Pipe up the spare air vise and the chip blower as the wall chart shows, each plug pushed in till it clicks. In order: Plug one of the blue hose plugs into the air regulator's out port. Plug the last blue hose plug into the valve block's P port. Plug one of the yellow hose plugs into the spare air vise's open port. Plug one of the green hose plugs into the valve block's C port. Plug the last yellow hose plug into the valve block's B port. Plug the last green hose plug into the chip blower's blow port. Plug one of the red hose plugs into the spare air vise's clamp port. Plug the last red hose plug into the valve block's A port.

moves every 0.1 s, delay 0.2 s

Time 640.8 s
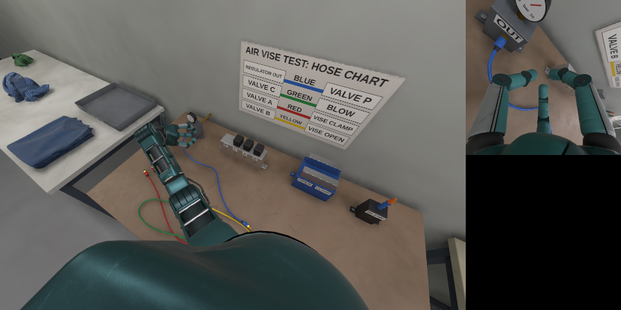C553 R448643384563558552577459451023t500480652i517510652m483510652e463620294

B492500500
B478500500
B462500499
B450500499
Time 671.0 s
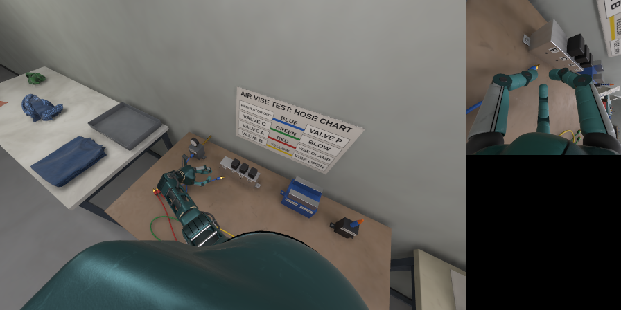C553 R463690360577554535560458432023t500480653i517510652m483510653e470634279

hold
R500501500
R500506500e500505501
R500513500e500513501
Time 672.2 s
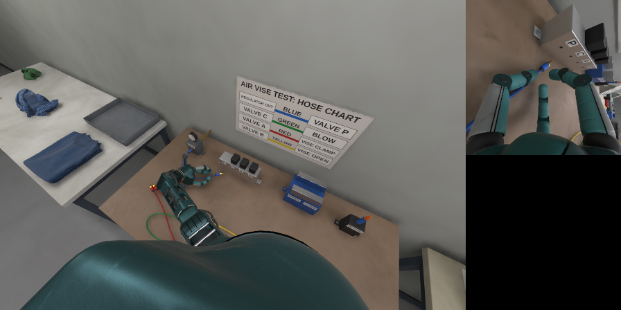C553 R462690360576554535561458432023t500480653i517510652m483510653e470634279

hold
hold
R500499500e500504500
Re501510499
Re502516498
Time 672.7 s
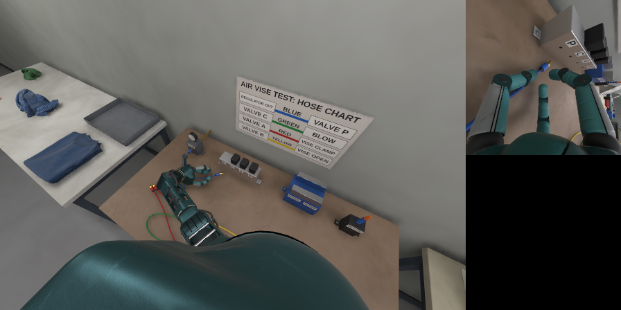C553 R462690360576554535561458432023t500480653i517510652m483510653e470635279

Re502519498
Re502520498
Re501520499
Re500519500
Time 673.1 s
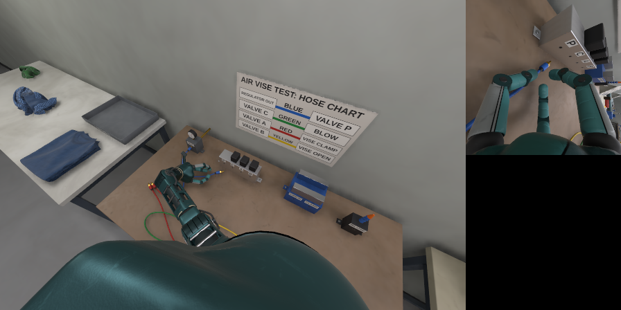C553 R462684360576554535561458432023t500480653i517510652m483510653e471636278

R500500500500501500500e500516500
Re500511501
hold
hold
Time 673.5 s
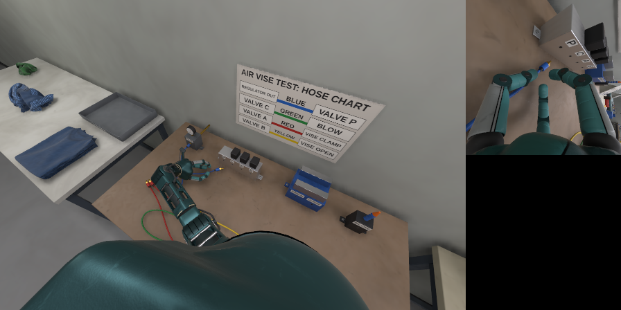C553 R462677360576555535560458432023t500480653i517510652m483510653e471636277

hold
R505502502500503500500
R510503505500506500500
R516504508500510500500
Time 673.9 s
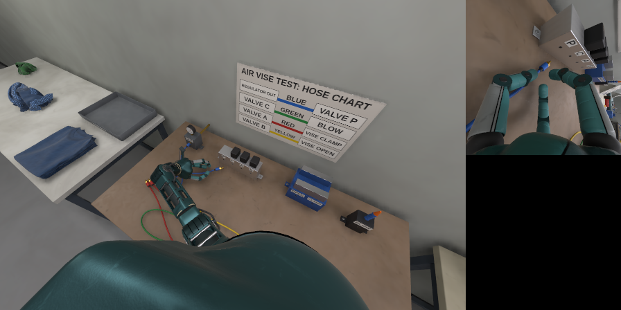C553 R463677360577554533559458431023t500480653i517510652m483510653e471636278

R519507509500512500500t500502500i498499500m502499500
R516512508500510500500t500504499i497498499m504498499
R511516505500506500500t500502500i499499500m502499500
R505514502t500505500i496498500m504498500
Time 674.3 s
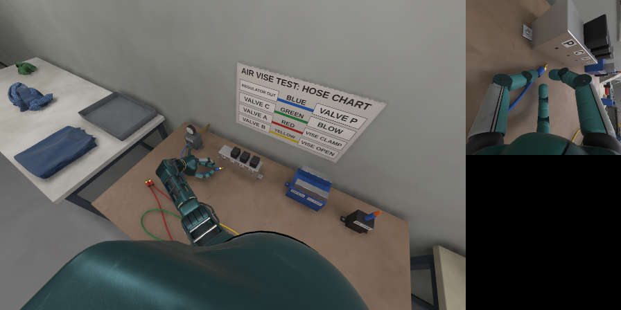C553 R470680363581554521548458423020t500482652i516509652m484509652e470631284

R502509501m504498500
R501505500t500505500i496498500m504498500
R501504499t500503500i496498500m503498500
Rt500501500i499500500m501500500
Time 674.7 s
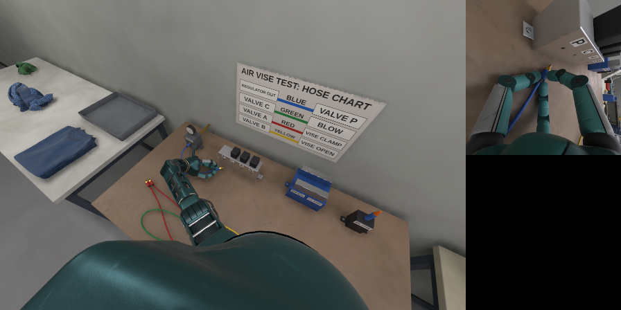C553 R471684365582554520547458422011t500487652i513507652m489507652e469630287

Rt500504498i495497497m506497497
Rt500505498i495497497
hold
hold
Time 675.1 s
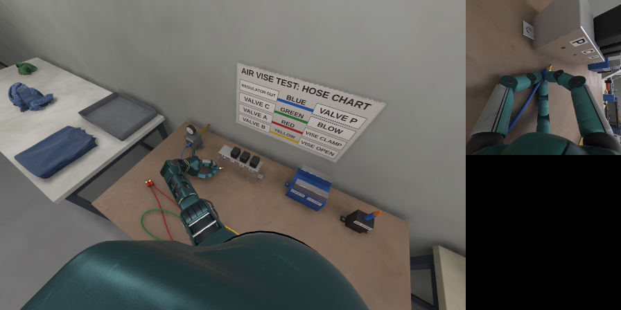C553 R471684364582554520547459422006t500488652i508505650m489506652e469630286

R500501498499498499500
R500499497500496498500
R499495495501492497500
R498490493501488496500t500504498i500500501
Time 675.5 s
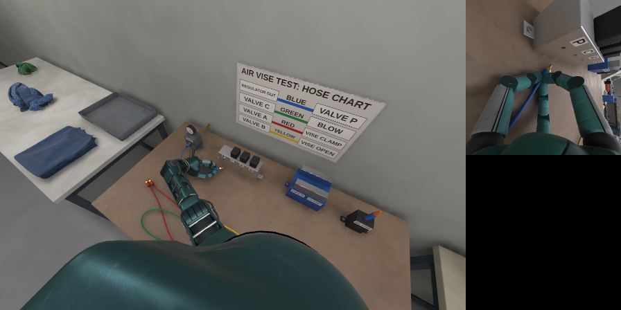C553 R471684364582553522548458423005t500488652i507504650m489506652e470631285

R499487490502485495500m505497498
R500486489502482495500t500503498
R502488490502480496500
R503490492501480497500
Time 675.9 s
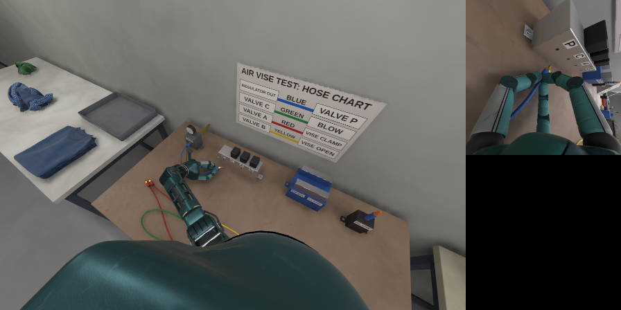C553 R471679361578548540561456434005t500488652i507504651m489506652e476640273

R505492494501480499500
R506494495500480500500t500504499
R507495496499480501500
R507497498498480501500
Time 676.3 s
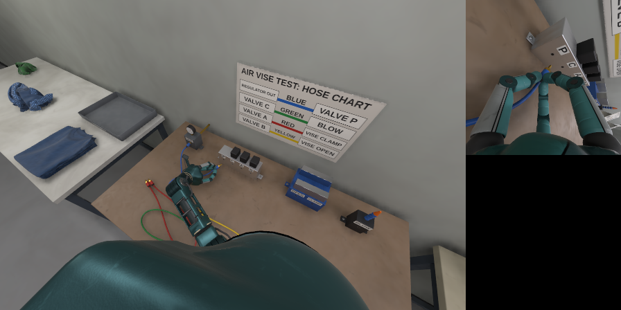C553 R472675358564546562577456454005t500488652i507504651m489506652e487647261

R507498500497482502500
R506499501497485502500
R505500502498490501500
R503500502499494501500
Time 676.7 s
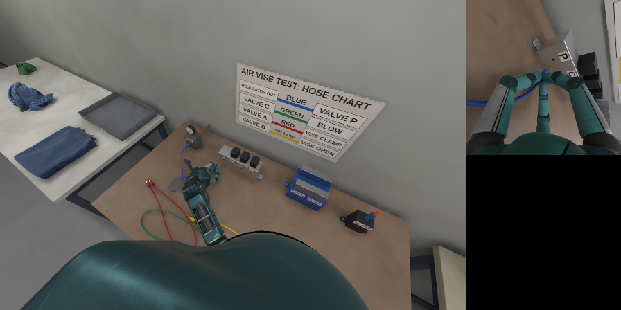C553 R474674358544550574587457477005t500488653i507504651m489506653e494649254

hold
hold
hold
R502499505497500501500
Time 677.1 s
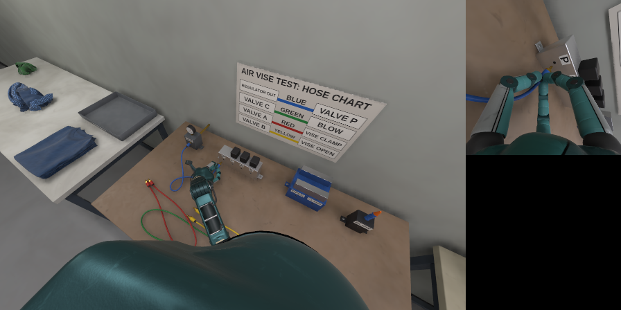C553 R474674359540551576589457482005t500488653i507504651m489506653e495649253

R505497509495500502500
R505497509
R504499507
R504501505
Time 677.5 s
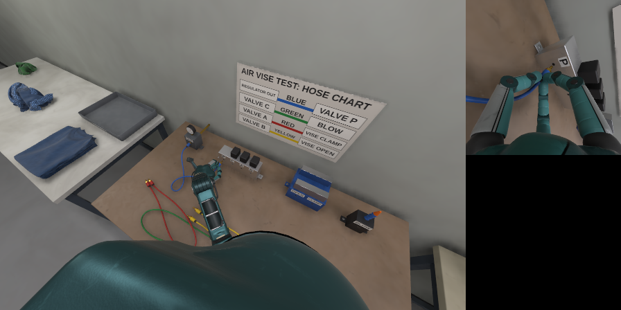C553 R476674361539555574589458484005t500488653i507504651m489506653e494648256

R504501504
R504500504500501500500
R504498506500502500500
R504499507500503500500
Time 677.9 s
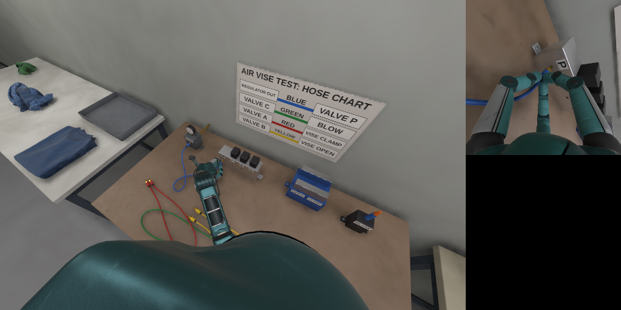C553 R477674363539555574589458484005t500488653i507504651m489506653e494648258

R505501509500503500500
R506502510t500505497i499499499m506497497
R507501510
R508500511t500506498m506496497
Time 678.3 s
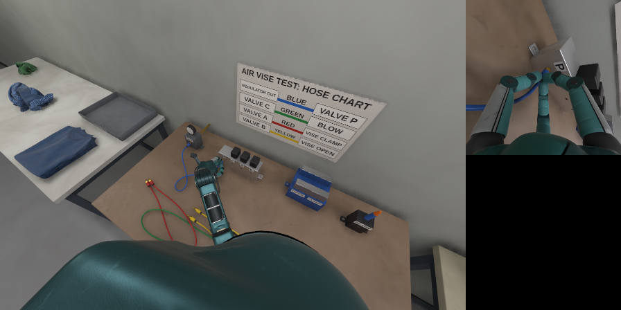C553 R479674366542556572589458481005t500488653i507504651m489506652e494648261

R508500512501501500500
R507500510
R506500509
hold
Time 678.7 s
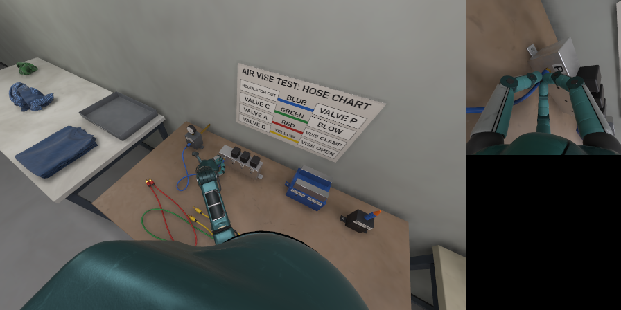C553 R480674368542556571589459481005t500488653i507504650m489506652e494647263

hold
R503500503
R499500498t500505498
R499501498t500502498i502501500m503498498
R500501498t500496499i507504502m498501500
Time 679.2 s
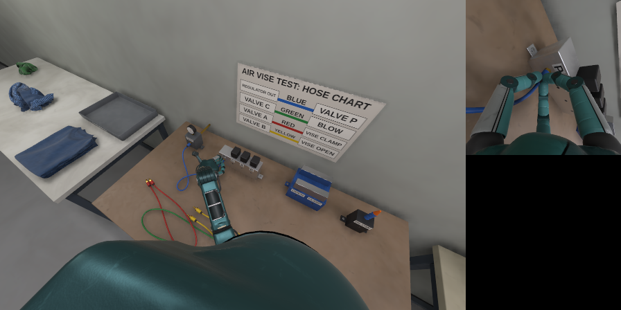C553 R480674367542556572589459480005t500488653i507504650m489506652e494648261

R500500498t500493499i510506502m494503500
Rt500493500i509505502m493504501
R499500499
R499500500
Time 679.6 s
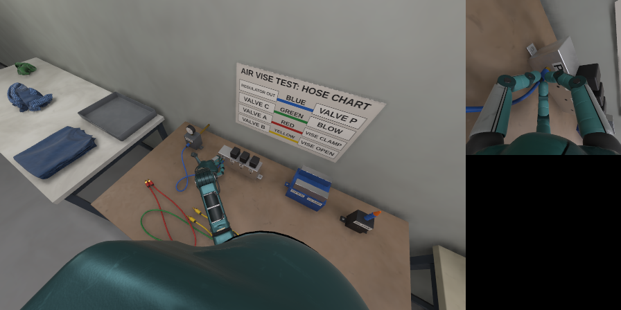C553 R479674366542555572589459480015t500483652i513508652m487508652e494648260

R500500500m499500500
hold
R501496497500497500500
R500491493500493500500
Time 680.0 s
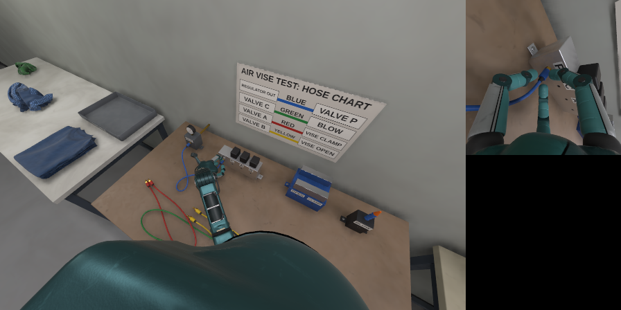C553 R479674365542555572589459480023t500480652i517510652m483510653e494648260

R501484487500487500500
R502480483500483499500
R502482485500485499500
R501489490499490498500
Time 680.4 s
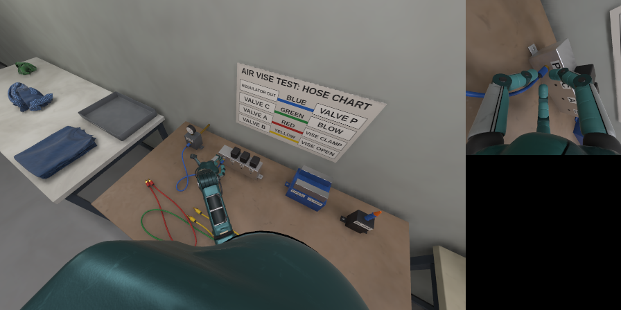C553 R479669362532555577591458492023t500480652i517510652m483510653e497649255

R500495496
R499499499500499499500
hold
R500500500
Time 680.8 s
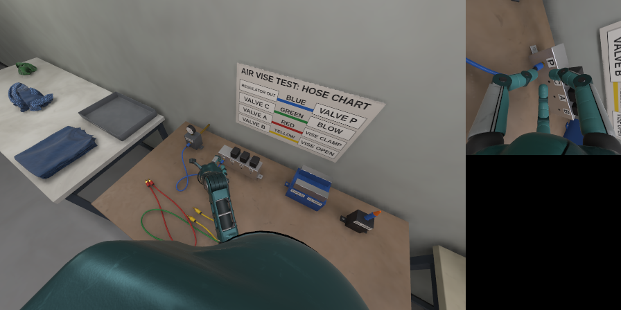C553 R479665358523555580590457504023t500480652i517510652m483510653e498649253

hold
R501500500
R500501500e501495498
R500501500e501490496
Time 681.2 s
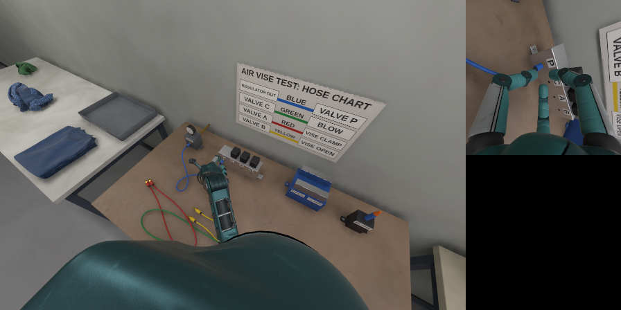C553 R479665358524555580590456504023t500480652i517510652m483510653e498649253

Re502486495
Re502484495
Re502481495
Re502480495
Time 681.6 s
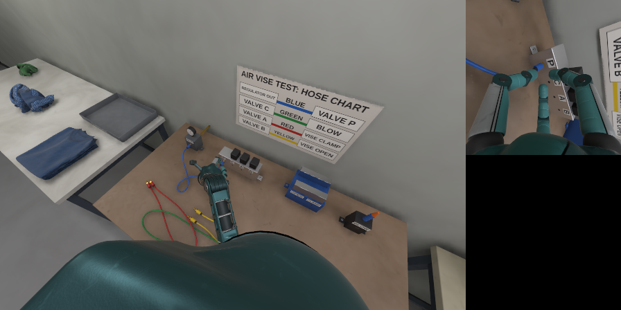C553 R479670358524555580590456503023t500480652i517510652m483510653e498648252

Re501481496
Re501482497
Re501484498
R500499500e501487498
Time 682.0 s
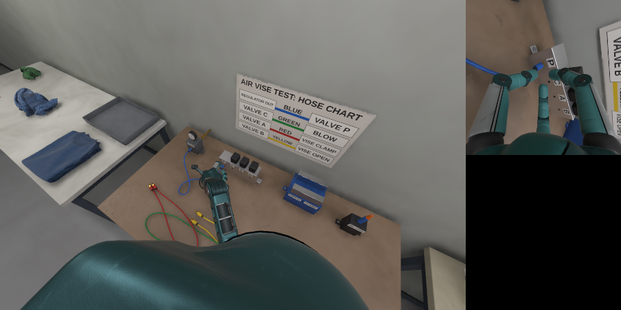C553 R479678358524555580590456503023t500480652i517510652m483510653e499649250

Re500492499
hold
hold
hold
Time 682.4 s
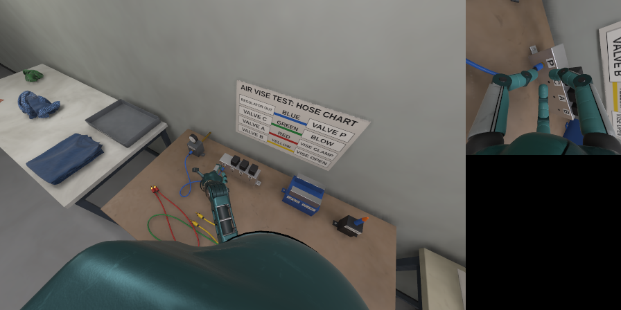C553 R479683358524555580590456503023t500480652i517510652m483510653e499650249

B495500500
B483500500
B467500500
B454500500
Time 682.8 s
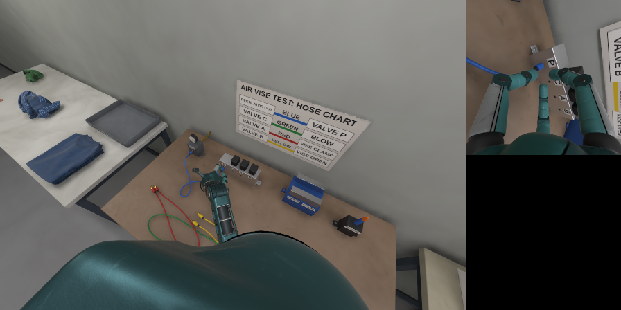C553 R478683357523556580590457504023t500480652i517510652m483510653e498650248

B445500500
B440500500
B441500499
B448500499
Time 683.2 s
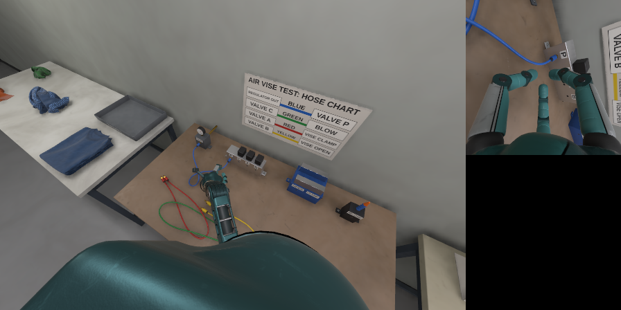C553 R479683359524555580590456504023t500480652i517510652m483510653e499650250

B459500500
B472500500
hold
hold
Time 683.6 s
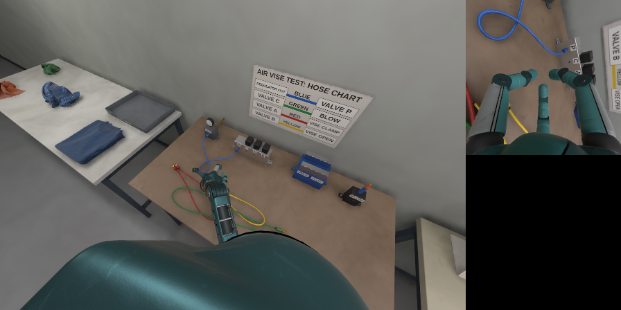C553 R479682359524555580590456503023t500480652i517510652m483510653e499650251

hold
hold
hold
hold
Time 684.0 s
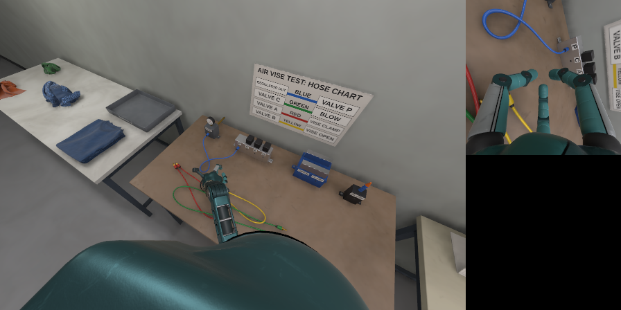C553 R478683358523555580590457504023t500480652i517510652m483510653e498650248

hold
hold
hold
R502501499500496500500
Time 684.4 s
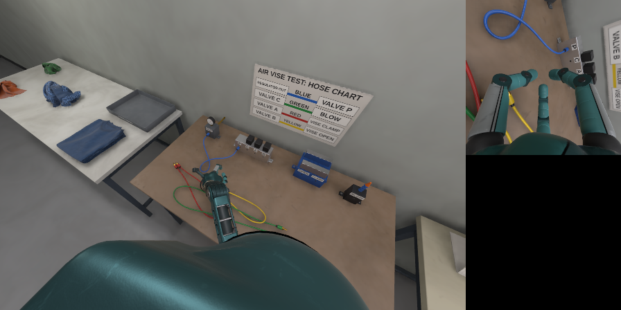C553 R479683359524555580590456503023t500480652i517510652m483510653e499650250

R503501495500492499500
R506502490500485499500
R507502487500478499500
R509503486500474498500
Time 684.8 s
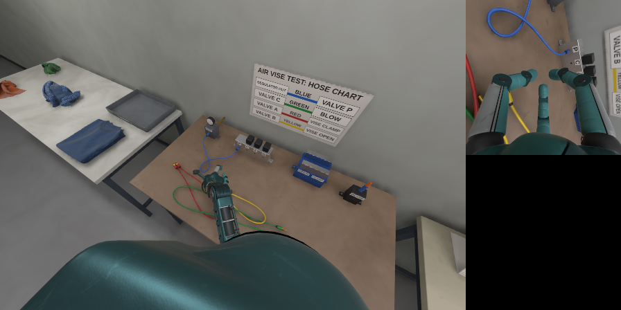C553 R480683356515555582588455514023t500480652i517510652m483510653e500650247

R509505486500473498500
R509506486500473498500
R509507486501473498500
R509507486501473498500
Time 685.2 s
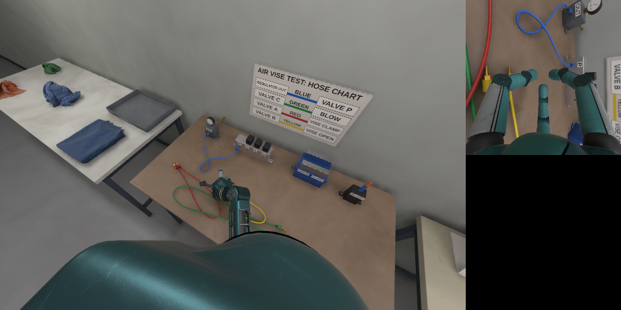C553 R482685350484555582576454546023t500480652i517510652m483510653e501650245

R509509486501473498500
R509511487501473498500
R509513487501473499500
R508513488500475499500
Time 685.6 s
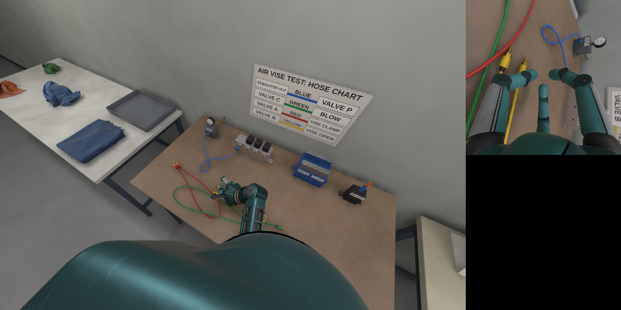C553 R486689344455554571551451570023t500480652i517510652m483510653e504650251

R506513490500479499500
R504511493500485499500
R503507495500491499500
R502503497500496499500
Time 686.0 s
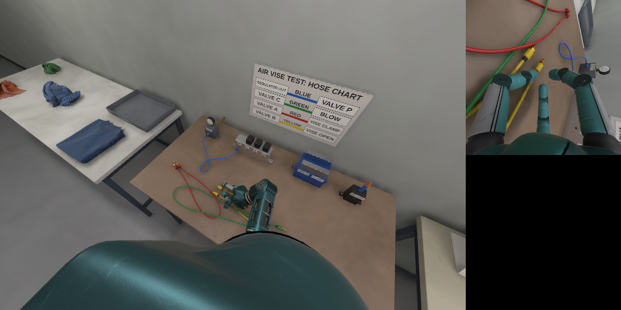C553 R488694339435554554527450582023t500480652i517510652m483510653e508648260

hold
hold
hold
R496501504499500501500
R492502507497500502500
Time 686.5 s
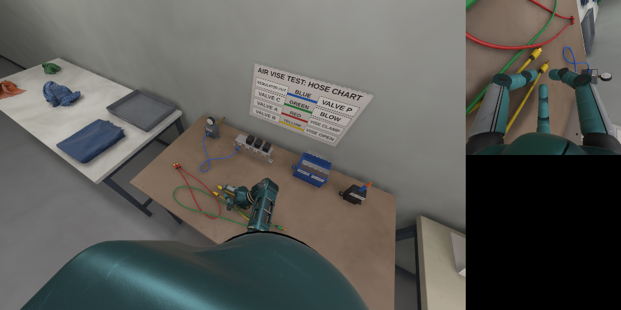C553 R488695338434554552524450583023t500480652i517510652m483510653e508648261

R488504509495501503500
R486507510494501504500t500502500i498499500m502499500
R489512509496501503500t500503499i496498498m505497498
R494515506498500501500t500502500i498499500m502499500
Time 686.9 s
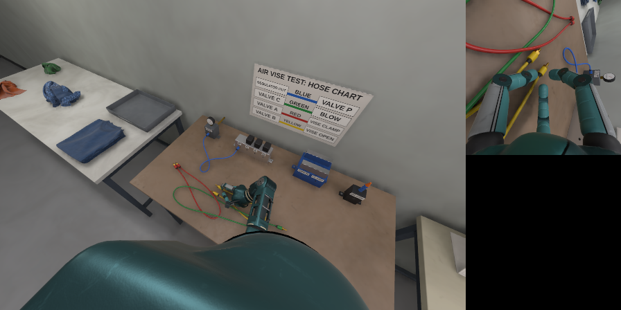C553 R484696341432554550526455585023t500480652i517510652m483510653e509646266

R497512502499500501500t500505500i496498500m504498500
R499508501m500500501
R502505503t500504500i497498500m499501500
R503504504t500503501i496498501
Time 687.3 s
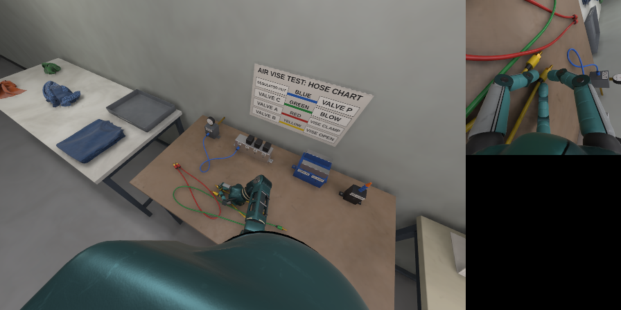C553 R482701343431554548528458586014t500485652i514508652m487508652e509645269

R503503504t500499500i499499499m501500500
Rt500503499i495497497m505497499
Rt500503498i495497497
hold
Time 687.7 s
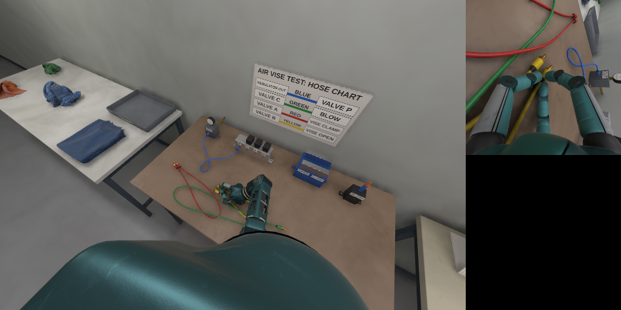C553 R483701345431554548528458586008t500488652i510506652m489507651e510644271

hold
R502499500500502500500
R504495500501504501500
R507488500502508503500
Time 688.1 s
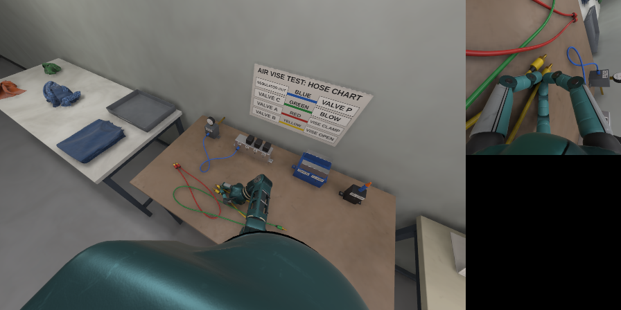C553 R483701345431554549528458586005t500488652i507504650m490506652e510645271

R511482500504513504500t500503499i501500500m503498498
R516480499505518505500
R519482499506521506500
R522488501506523505500
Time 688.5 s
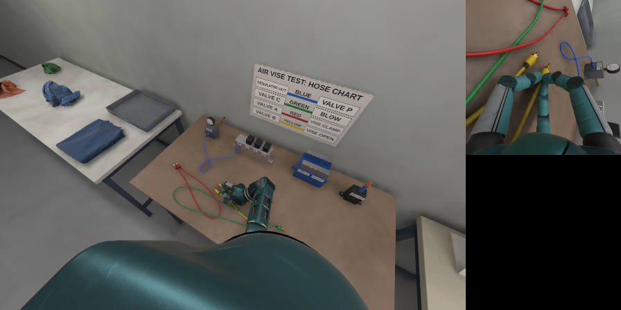C553 R486696344437549560542456580005t500488652i507504650m489506652e508647261

R524494502505523503500
R525497503504524502500
R526498503504525502500
R526497502503525501500
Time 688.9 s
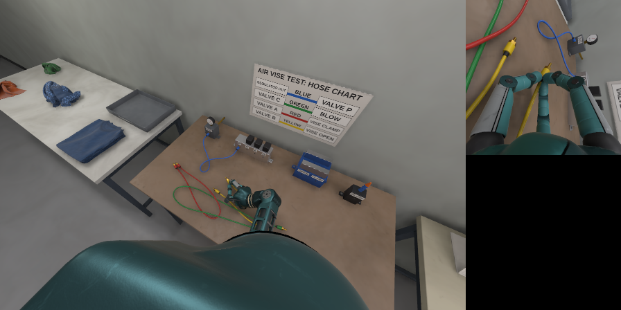C553 R497691346458541581567454558005t500488652i507504650m489506652e505650249

R527497501502525500500
R528498501501525500500
R529498499500525500500
R531498496499525500500
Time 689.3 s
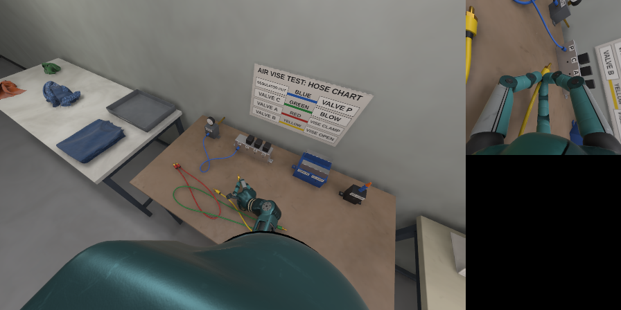C553 R509690347489538592584454529005t500488652i507504650m489506652e500650240

R534498493499525500500
R538499488499525500500
R541499484499524500500
R544499479498524500500
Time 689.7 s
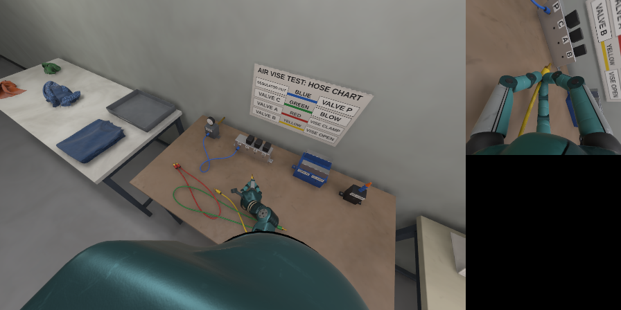C553 R523689345522539589589454498005t500488652i507504650m489506652e497650233

R545499476498525501500
R544499473498526501500
R543499471499525501500i499500500m504498498
R540500470498525500500m505497498
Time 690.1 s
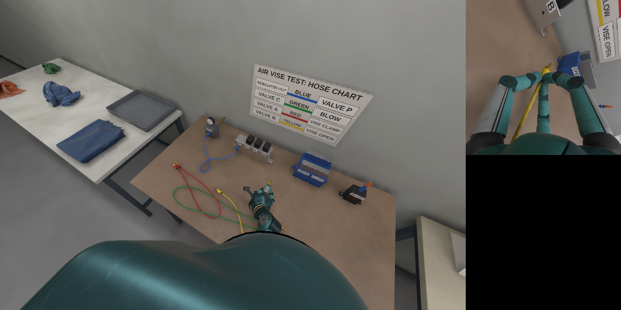C553 R543689335551542575584455469005t500488652i507504650m489506652e494649229

R537500470498525500500
R533500470498525500500
R531501469499525500500t500504498i499499499
R529501467499525500500
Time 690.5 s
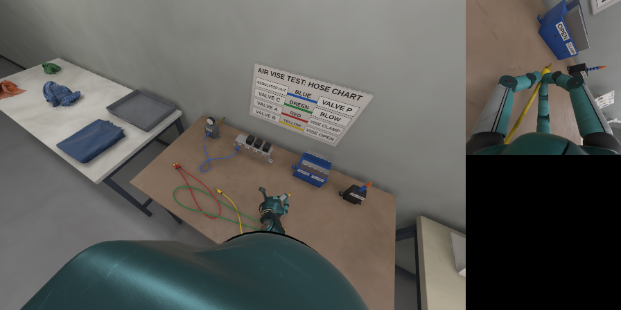C553 R560689322573544552568455442005t500488652i507504650m489506652e492649228

R529501464499525500500
R531500460499525500500
R532500456499525500500
R534500452499523500500
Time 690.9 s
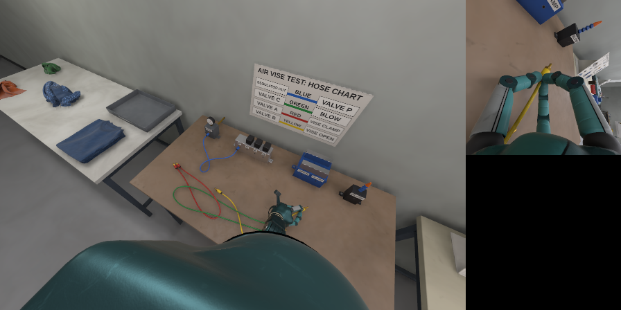C553 R573689307587545522544454422004t500488652i506504650m489506652e491649227

R535500450500519499500
R535501448500516499500
R535501448500513499500
R537501449500511499500
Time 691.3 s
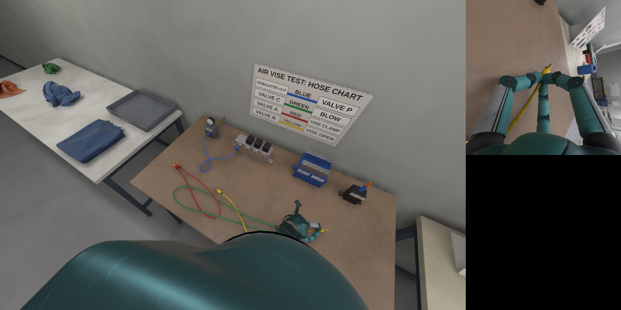C553 R587689286590544496518455413004t500488652i506504649m489506652e488649230

R539502450500510499500
R540503452500511499500
R542502453500511499500
R544502455499510499500
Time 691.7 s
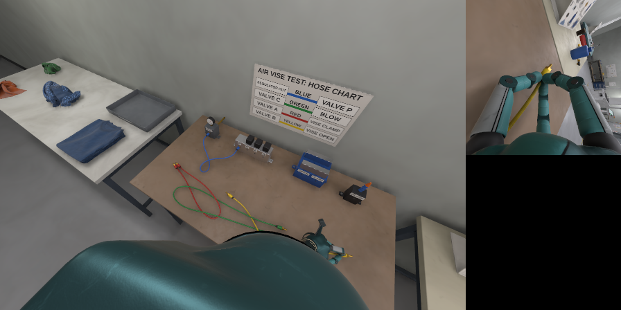C553 R602690264588543482504455411004t500488652i506504649m489506652e491650238

R544502459499508499500
R540502476499501499500
R532501497499493499500
R512500524499485499500t500503499i500500501m504498498
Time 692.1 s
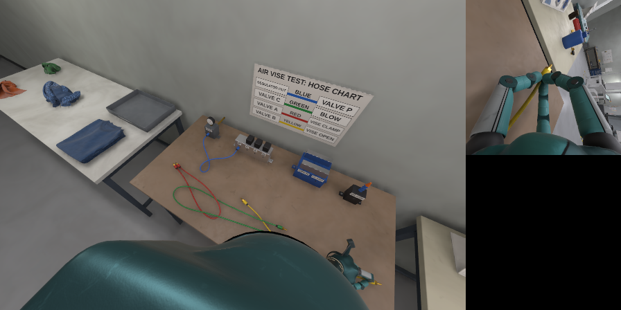C553 R620691246586542471492455411004t500488652i506504649m489506652e505650241

R491498545500479499500i501501501
R480498552500475499500
R480497549500475499500
R481497547500475500500
